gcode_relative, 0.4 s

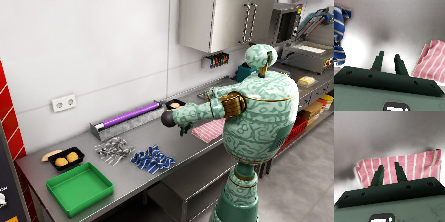R 464 -155 93, 23 0 -97, 3 -100 0, 30. L 402 151 94, 23 0 -97, 3 -100 1, 30. Base. Camera -653 1283 1105, 64 -59 -48, -67 -74 3

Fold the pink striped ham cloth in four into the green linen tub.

T1 G91 G1 X-1.6 Y25.3 Z-3.3 A0.4 B4.9 C-0.8 S36.1
T2 G91 G1 X-26.8 Y-42.9 Z-3.3 A0.2 B5.0 C-0.9 S36.1
